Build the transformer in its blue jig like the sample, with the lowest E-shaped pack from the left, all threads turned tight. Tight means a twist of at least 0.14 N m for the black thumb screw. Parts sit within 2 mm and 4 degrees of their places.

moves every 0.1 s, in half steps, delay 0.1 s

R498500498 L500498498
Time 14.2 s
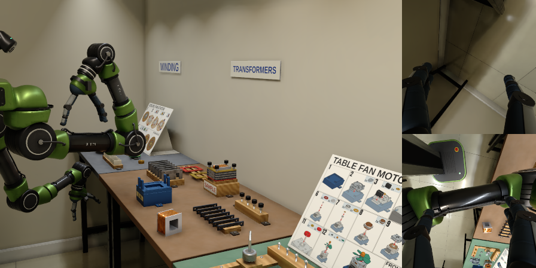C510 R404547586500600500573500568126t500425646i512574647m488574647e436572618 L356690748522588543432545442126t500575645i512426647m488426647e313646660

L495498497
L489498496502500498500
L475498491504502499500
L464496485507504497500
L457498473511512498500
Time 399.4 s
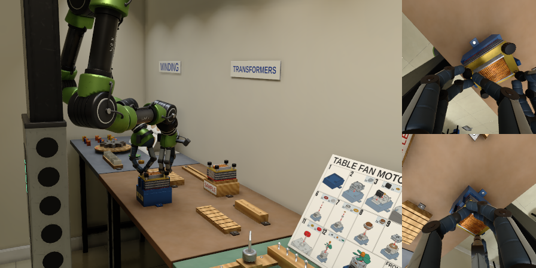C510 R474596611495600501470500405000t500493641i512504643m488516647e429531519 L449598616497600495596501474004t500514644i512483647m488502642e358525663

R494488499500488500500i500506501 L496484503501490498500t500505501m500479504
R495476496500486500500i500506501m500500499 L496474505501488498500t500502502i500499500m500476505
R499468488499482497500t500501500i500505501m500499500 L492468512497482501500m500479504
R509462478497478492500t500499501i500506501 L488464516492478503500i500501500m500494502
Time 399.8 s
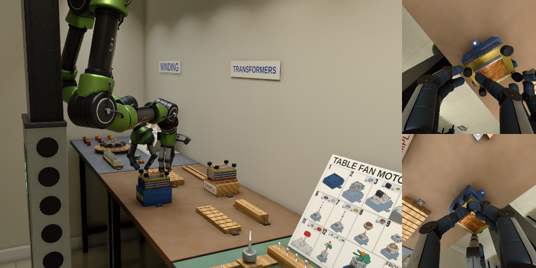C510 R473594611495600501476500403008t500488642i512509644m488518646e429531519 L448595616498600495598501479021t500519645i512481647m488482646e358525664

R517468468493464479500t500494503i500506503 L486466520480466508500m500501500
R526474464490448460500i500506503m500499500 L487472514464448514500t500496499i500504499m500507499
R527482467486428442500 L488478503448426521500t500499500i500502500m500506500
R525490472480410431500t500498501m500499500 L489484490435408529500t500496499i500503499m500503499
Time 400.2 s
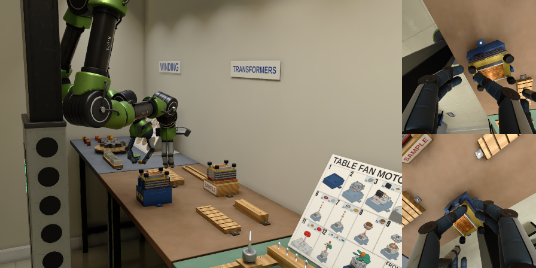C510 R477589606514599497503497400016t500483645i512516647m488517647e426529515 L446589619495597476600507507017t500517645i512484646m488482646e351522659

R517492475475398423500 L489488486430398535500t500501500i500500501m500502500
R509494478471392422500 L488492488430392540500i500499500
R499494479469388425500 L490494493434388541500i500499500
R492496480468386429500 L491496500435384542500
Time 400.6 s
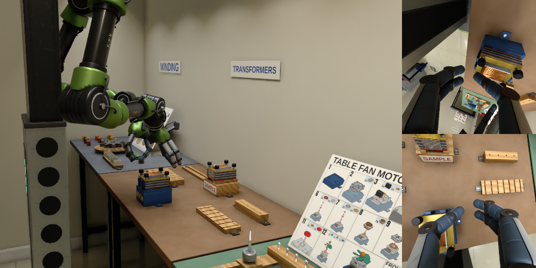C510 R481588602551586502547474416017t500482645i512517647m488517647e428527508 L444587616500581442580534549016t500517645i512484647m488483646e346521650

R485496481466382433500 L495496506440382542500
R477496482467380435500 L501496512442380541500
R471496486468378438500 L508496515445380540500
R466496488469378441500 L516496521447378537500
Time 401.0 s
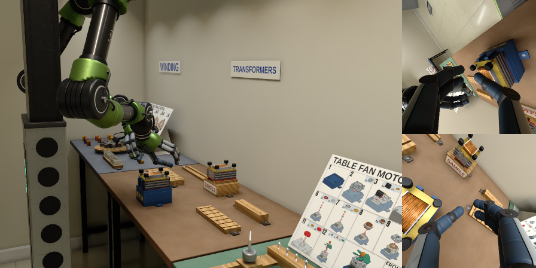C510 R479586600571564531571437467017t500482645i512517647m488517647e430521497 L444586616530561426525569567017t500518645i512483646m488484646e341518639

R461496493470376443500 L523496526448376535500
R457496497470376443500 L530496530447374532500
R453496500473376445500 L535496534449376528500
R453498502474380448500 L538498536450378525500
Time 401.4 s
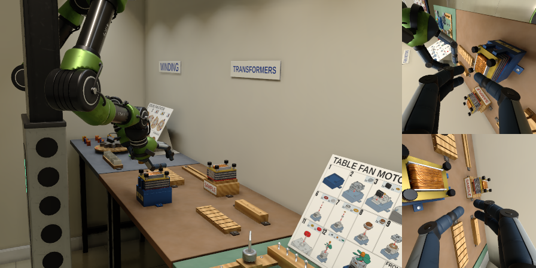C510 R472585599554550567548416525017t500482645i512517647m488517647e427515489 L449585621567550445469586540017t500518645i512483646m488484646e337514638

R454500502478382449500 L537500538450380525500
R454502502478382449500 L537504538448380524500
R456504503479380448500 L538506536447380523500
R459504502478376445500 L537506533444378524500
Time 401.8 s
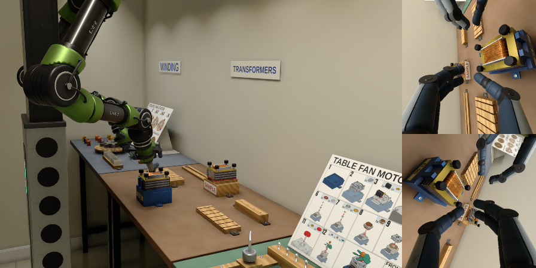C510 R463585600516550585494414551017t500482645i512517647m488517647e413513491 L456585628585550484447584484017t500518645i512483646m488484646e337514652

R463506502479374441500 L537506529441376525500
R470506503480374439500 L534506525437376525500
R476506504482376436500 L532506520435378524500
R482504505481378433500 L531506515433380528500
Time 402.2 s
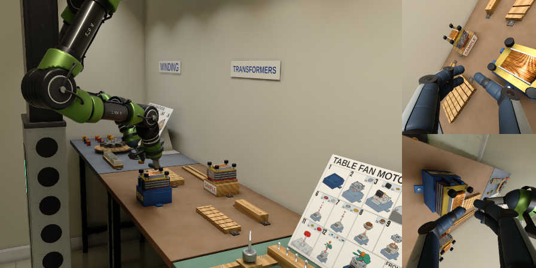C510 R456586601475562575435432534017t500482645i512517647m488517647e409516498 L462586634574563523470562427017t500518645i512483646m488484646e345519659

R488504506480380431500 L527504509431382529500
R496504503479382428500 L521504501429384532500
R502504501477384427500 L516504494428386534500
R509504495474386425500 L508504488425388540500
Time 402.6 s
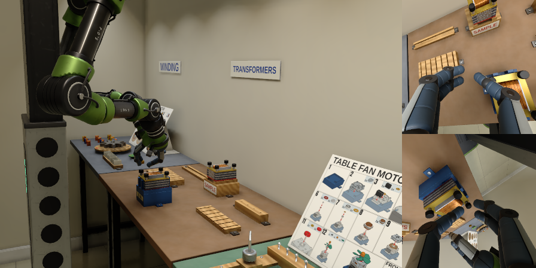C510 R454587600462582543407467483017t500482645i512517647m488517647e418519499 L466588635540585533522526406017t500518645i512483646m488484646e354525653

R512504494471388426500 L503506479427390540500
R510506498473392432500 L500508471433394537500
R504510506479400443500 L502514463445402531500
R496518518487412463500 L506518461464412520500
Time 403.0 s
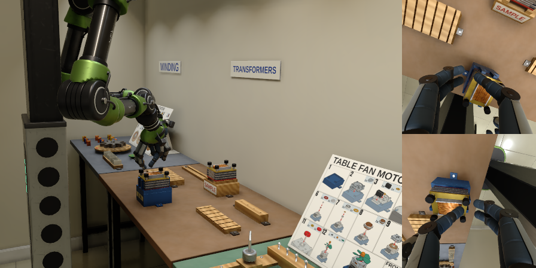C510 R456589599487599508434497425017t500482645i512517647m488517647e432523499 L466590630502600505577502436017t500518645i512483646m488484646e365530646

R491520524493428479500 L507520463479428512500
R490518520498450490500 L507518472489450504500
R494512513500468496500 L506512483496468500500
R496508505 L502508492
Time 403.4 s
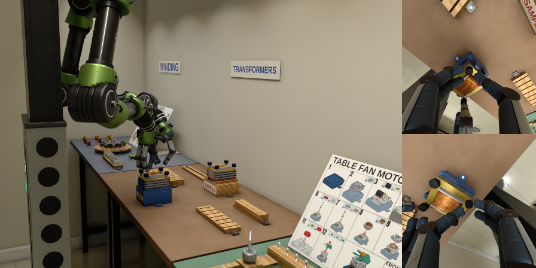C510 R455592602495600501461499408017t500482645i512517647m488517647e435524501 L467593625497600496593501463017t500518645i512483646m488484646e367530648

hold
hold
hold
hold
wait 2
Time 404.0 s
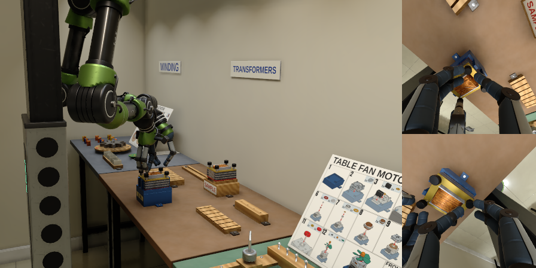C510 R455593602495600501465499406017t500482645i512517647m488517647e434525502 L467593625497600495595501468017t500518645i512483646m488484646e367530648

R499500502 L499500502
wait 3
R500508500 L499504502
R502514501 L499510502
R502520501 L499514502
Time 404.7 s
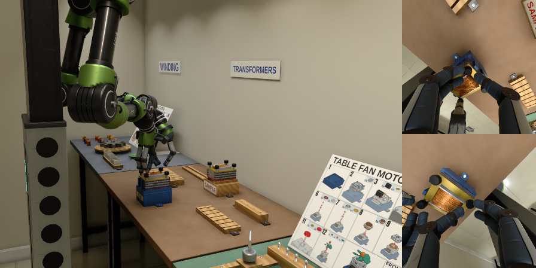C510 R455593603495600501465499406017t500482645i512517647m488517647e434525502 L467594625497600495595501468017t500518645i512483646m488484646e367530648

R500520500 L500518500
R498518499 L500516500
R498514499 L500514500
hold
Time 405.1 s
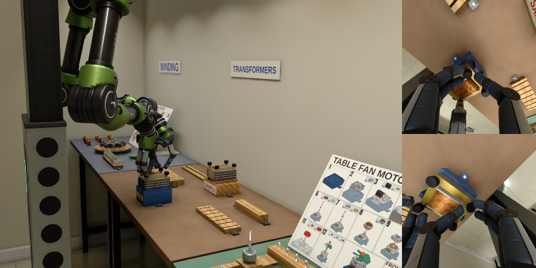C510 R455597603495600501465499406017t500482645i512517647m488517647e434525503 L467596625497600495595501468017t500518645i512483646m488484646e367530648

R500504500t500504500i500495500m500496500 L498504499t500497500i500504500m500504500
R500502500t500505500i500494500m500495500 L498502499t500496500
R500502500499502502500i500494500m500495500 L498502499500502500500t500496500i500505500m500505500
R500502500499516502500t500505500i500499499m500500499 L500502500500516500500t500496500i500505500m500499500
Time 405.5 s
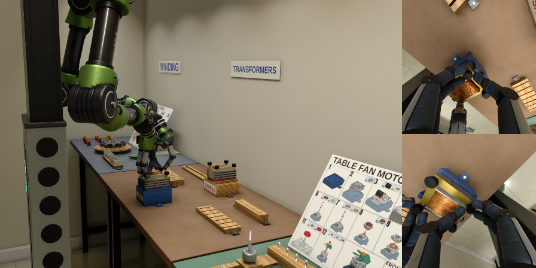C510 R455597603495600501465500406011t500486645i512513647m488515647e434525503 L467597625497600495595501468012t500515645i512486646m488486647e367530648

R500504500499536502500t500502499i500496498m500497498 L500502500500536500500t500501500i500505500
R499504497498562499500t500508497i500492497m500492497 L498502499500562500500t500497499i500502499m500504499
R500504496498584499500t500512494i500487495m500487495 L498500499500584500500t500491496i500505497m500509497
R500502496498608499500t500514493i500487494m500487495 L499500497500606500500i500504498
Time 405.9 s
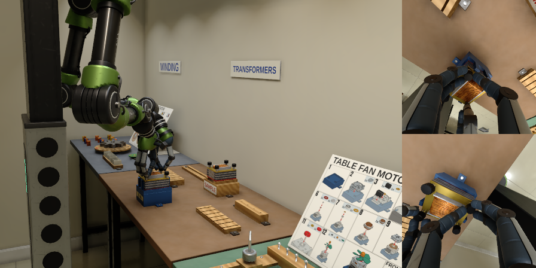C510 R455597602495600502440498420007t500487645i512511646m488513646e439526503 L467598625496600497581501442009t500515645i512490646m488488646e369531646

R501502498500626500500i500488495m500489496 L498498495500624500500m500505498
R501502498501636498500 L497498496498636499500t500490496i500503499m500507498
R499500497500642496500t500514494 L495498497497640501500t500489495i500504498m500508497
R499500497499638497500 L495498497497636501500t500488495i500505498m500509497
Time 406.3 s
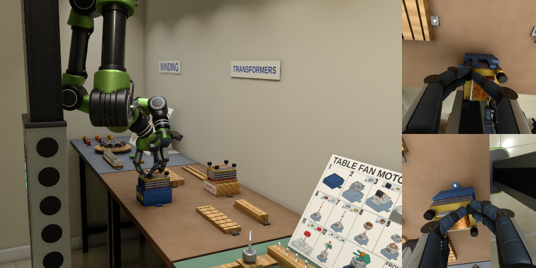C510 R456598602497600505402498481006t500488644i512510646m488512646e445529511 L467598625495600501521502402007t500514645i512491646m488488646e380534644

R498500499499632497500 L494498499499630502500t500486494i500506497m500510496
R498500499498612499500 L494498499499610502500i500507497m500512495
R498500499496586498500t500512495i500490496m500490496 L493498501499586502500t500488495i500506498m500511496
R498500499496544498500t500506498i500495499m500495499 L495498502499542502500t500495498i500503499m500505498
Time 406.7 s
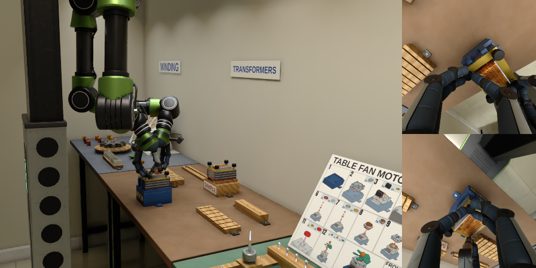C510 R456598602500600506409498541006t500488644i512511646m488512646e445532519 L466598624496600503462501408006t500513644i512491645m488487647e388535644

R499500502498500499500t500499500i500500499m500501500 L496498503501500503500t500501500i500499500m500499500
R499500502500454500500t500498500i500502500m500502500 L497500501502452501500t500502500i500498500m500498500
R501500503500416500500t500498500i500502500m500502500 L499500502502416501500t500502500i500498500m500498500
R500500504501388498500i500501500 L499500502500386500500
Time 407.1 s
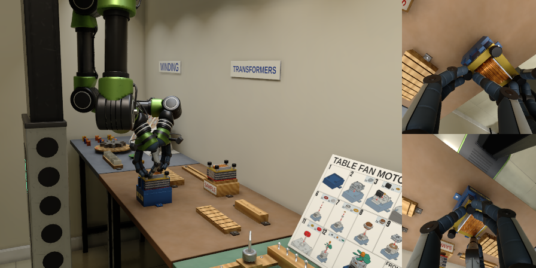C510 R456598602500600505408498539010t500486644i512513646m488514646e444532521 L466598624495600503463501407010t500515644i512490645m488485647e390535643

R500500504501372498500 L501500503500370500500t500501500i500499500
R499500502501364498500 L501500503501360498500
R499498502502362501500 L501500503501358498500
R499498502503368499500 L499498502499364497500
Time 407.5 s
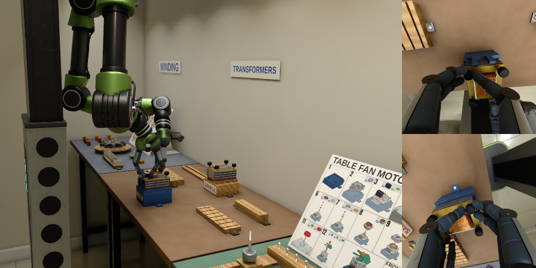C510 R456598602497600503405498468012t500485645i512514647m488515646e445529511 L466598625493600500534502406013t500516644i512488646m488485647e380534644

R499498502503380499500 L500496500499378497500
R499498502504398500500 L500496500500394496500
R499498506504418500500 L503496499500416496500
R496498509504440500500t500498501i500496500 L500498500500438496500t500497501i500498501m500505500
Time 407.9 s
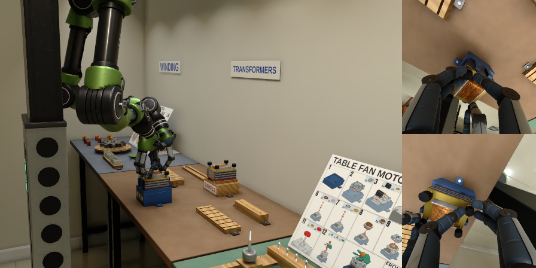C510 R456598601495600500446498416012t500485644i512514646m488515646e438526503 L467598625495600497586503448013t500516645i512488646m488485647e370531646

R493498510504464500500 L499498502499464497500
R492498507502490501500i500496500 L499498502499488497500t500497501m500501500
R494500504501516503500i500495500m500499500 L499498502499516497500t500495500
R496502498499542502500t500499500i500499499m500498499 L500500500501542498500t500495498i500504499m500506498
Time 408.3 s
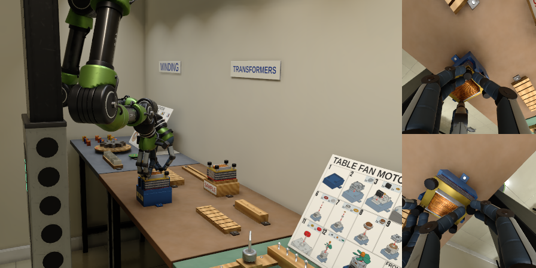C510 R456597603495600501463499407011t500485645i512510647m488517647e435525503 L467598625497600495594501466011t500514646i512486647m488486647e367531648

R498502499499568502500t500506498i500495498m500494498 L498500499500568500500t500490495i500508497m500511496
R498502499500592500500t500513495i500491496m500489496 L498500499500590500500t500485492i500512495m500514494
R498502499500614500500t500514494i500490496m500488496 L498500499500612500500
R498500499501630498500 L496498498500628500500t500485493m500512495
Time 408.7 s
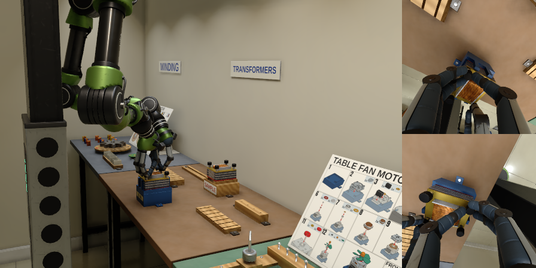C510 R456598602495600502431498428006t500487644i512506645m488514646e439526503 L467598625495600497574502433006t500513645i512489645m488489646e370531646

R497500501501640498500t500513495i500494497m500489496 L496498498498638499500i500508497m500511496
R497498501499642497500i500497499 L497498501498642499500i500510496m500509496
R499498502499638497500t500513495m500487495 L499498502497636501500i500512495m500506497
R498498504499628497500 L496498503498628504500
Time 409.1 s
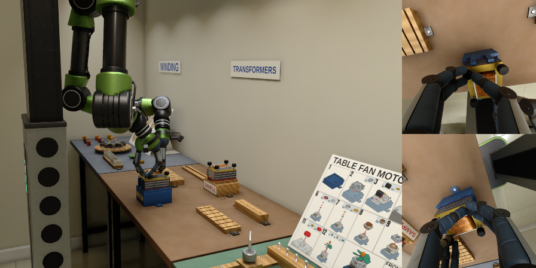C510 R456598601498600506400498496003t500488644i512503644m488514646e445529511 L466598624496600502507502400005t500512644i512488646m488490646e380534644

R498498504499606497500 L496498503499604502500t500487494i500511496m500509496
R498498504498578499500t500509496i500498499m500489496 L498498504499576502500t500490496i500509497m500507497
R498498504498532499500t500503499i500499500m500496499 L499498502499530502500t500497499i500503499m500502499
R500498504498488499500t500499500i500502500m500501500 L501498503501488503500t500501500i500500499m500498500
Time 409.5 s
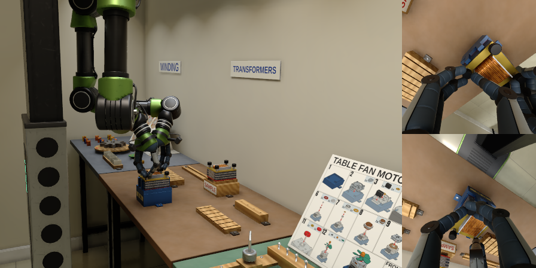C510 R455598601501600505413498550002t500488644i512501644m488515646e444532521 L466598624496600503452501412006t500512644i512486646m488492646e390535644

R501498507500442500500t500498500i500504501m500502500 L504500502502442501500t500502500i500499499m500496500
R501498507500410500500t500498500i500505501m500502500 L504500502502408501500t500502500m500496500
R501498507500384500500 L504500502500382500500i500499500
R501498507503370499500t500499500 L502500501500368500500
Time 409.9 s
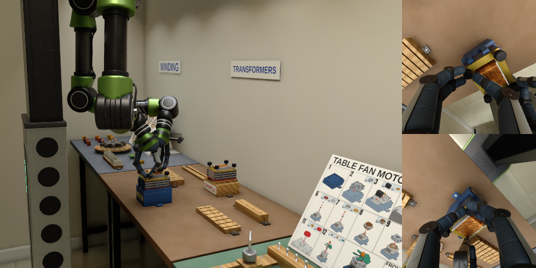C510 R455598601499600505402498520008t500486644i512504644m488517647e445531518 L466598624495600502483501401011t500515644i512485646m488487646e387535644

R500498509503362499500m500498500 L503500504501362498500i500500501
R500498509503362499500i500502500 L501498503499362497500i500501500
R499498506503372499500 L499498502499372497500i500501500
R500498504503384499500t500501499 L499498502499384497500
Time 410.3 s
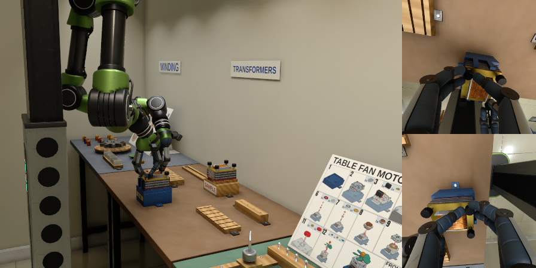C510 R455598602495600502416497445011t500484644i512508645m488516647e444528507 L467598625494600498558502418013t500516645i512485646m488487646e376533644

R500498504505402498500 L499498502499404497500t500499499
R499498506504422500500t500497501i500503502m500499500 L500498500500422496500t500502501i500500501m500499501
R496498509504448500500t500496502i500499502m500495500 L499498502499448497500i500504501
L499498502499472497500
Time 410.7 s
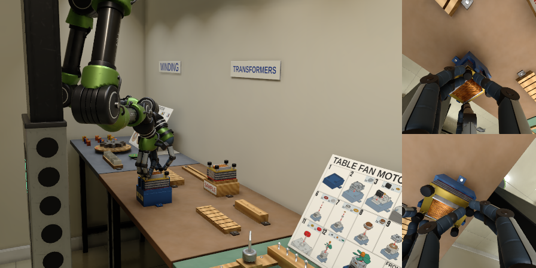C510 R456598602495600501460499409011t500484644i512510646m488516647e435525503 L467598625497600496593501463014t500517645i512485647m488485647e368531648

R495500506502498501500t500496502i500496501m500500499 L498500504500498500500i500501499m500501499
R497500501500522500500t500498501i500499500m500497499 L499500502500524500500t500494498i500504498m500506498
R498502499499550502500t500505498i500494497m500493497 L500500500500550500500t500487495i500509496m500511496
R498502499499576502500t500511496i500490495m500488496 L498500499500576500500t500484493i500512495m500513495
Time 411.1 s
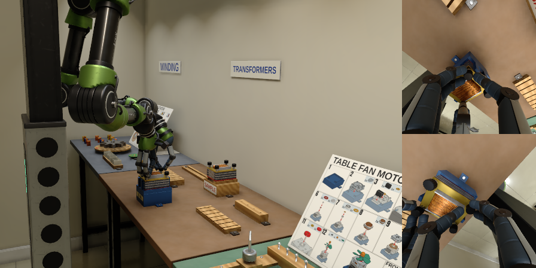C510 R456597602495600501454499411010t500483645i512508647m488514647e436525503 L467598625496600496590501456008t500514645i512489646m488488646e368531647

R498502499500600500500t500514494i500488494m500486494 L499500497500598500500t500488495i500508497m500510496
R499500502500620500500i500491496m500487495 L496500498500618500500t500488495i500507497m500510496
R499500502499634497500m500487495 L496498498498632499500t500487494i500509496m500510496
R499498502499642497500i500495498 L496498498498640499500
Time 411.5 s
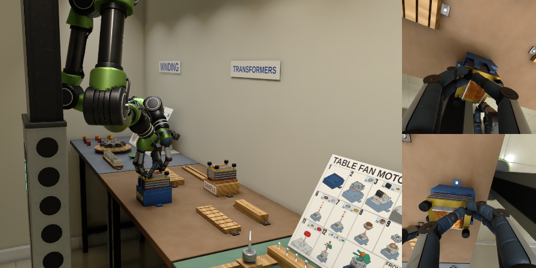C510 R456598602495600504411497454003t500486643i512501644m488513646e443527507 L466598624495600500548502412006t500514644i512489646m488492645e375533644

R499498502500642496500i500498499m500486495 L498498499497640501500i500511496m500506498
R499496502500636496500 L499498502497634501500t500487495i500514495m500503499
R499496502497622496500t500511496i500502501m500484494 L501498503497620501500
R499496502497598496500 L501498503499596502500i500517493
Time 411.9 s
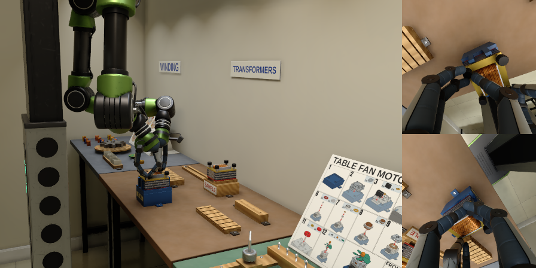C510 R455598601499600506404498528001t500488643i512497642m488514647e445531518 L465598624496600502474501403004t500512643i512486647m488496644e387535644

R498496504499570497500i500505502m500481492 L501498503499568502500i500519492m500499500
R498496504499542497500 L502498501501538503500
L502498501500518500500
Rt500511496i500507504m500480491 Li500521491m500496502
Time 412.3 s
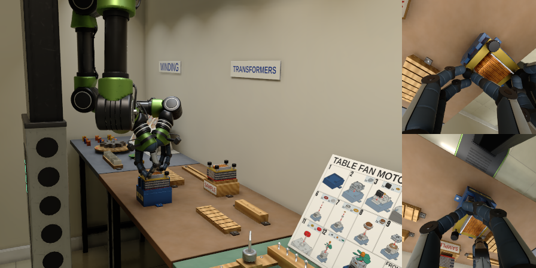C510 R455598601502600505416498555000t500488643i512496642m488514647e444532522 L465598624496600503447500415002t500511643i512485647m488498643e391535643

hold
hold
R500498504500486500500t500510496i500506503m500482492 L504498502502484501500t500490496i500518492
R502498505500466500500t500504498i500502501m500492497 L504498500502462501500t500496499i500508498m500498501
R502498505501434498500t500499500i500501500m500501500 L504498500502430501500t500501500i500499500m500499500
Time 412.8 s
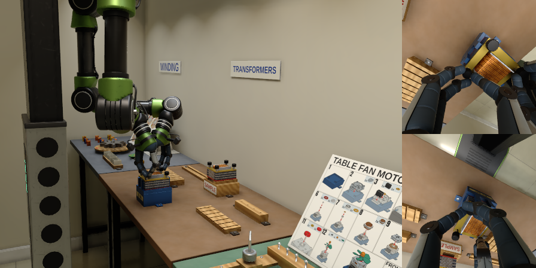C510 R455598601501600505415498553000t500488643i512496642m488514647e444532522 L465598624496600503449500414003t500512644i512485647m488498643e391535644

R502498505501406498500t500498500i500502500m500502500 L506500501501404498500t500502500i500498500m500498500
R504498506501382498500t500497500i500503500m500503500 L505500503501382498500t500502500i500497500m500497500
R503500508503368499500i500503500m500503500 L505500503501366498500
R503498508503362499500m500502500 L507500503501360498500
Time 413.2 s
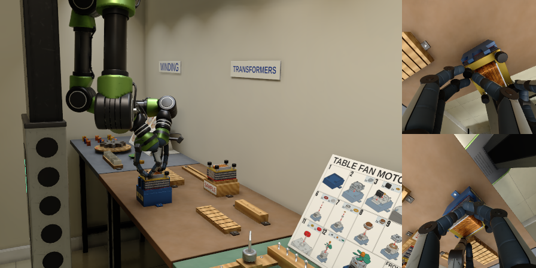C510 R455598601498600505401498511005t500485644i512498642m488516647e445531516 L466598624494600502491501400008t500514644i512483647m488496643e384534644

R501498507503362499500i500502500 L505498504499358497500t500500499
R501498507504372497500 L505498504499370497500m500501499
R501498507504384500500 L503498504499384497500m500503499
R501498507505404498500 L502500501499404497500t500498499m500504498
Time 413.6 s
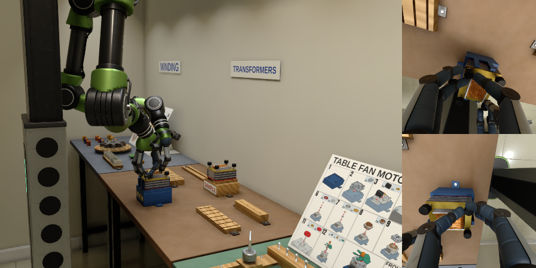C510 R455598601495600502422497438010t500483644i512503643m488518647e442527505 L466598625494600498565502424012t500516644i512482648m488492644e372532645

R500498509504422500500t500498501i500503502m500497499 L502500501500422496500t500502501i500503499m500500501
R497498510504448500500t500495502i500503504m500493499 L502500501499448497500t500504502i500507499m500496502
R497500507503470499500 L501498503499472497500
R496502503500498500500i500499502m500499500 L501500503500498500500i500506500
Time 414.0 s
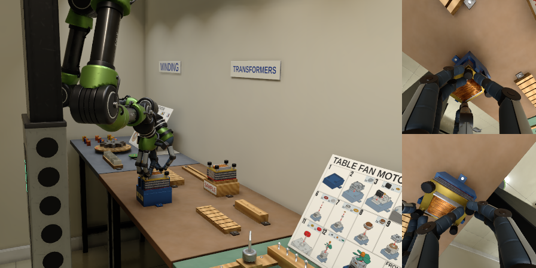C510 R456597602495600501460499408011t500482644i512505645m488515647e435525503 L467598625497600496593501463014t500518645i512484647m488488646e368531648

R496502503500522500500t500503499i500500499m500496498 L499500502500524500500t500499500i500501500m500501500
R497504501499552502500t500510497i500495497m500491496 L499500502500550500500t500493497i500505497m500506498
R497504501499576502500t500515494i500491495m500487494 L497500501500576500500t500487495i500510495m500510496
R497502501500600500500t500512495m500488495 L498500499500598500500t500486494i500511495m500512495
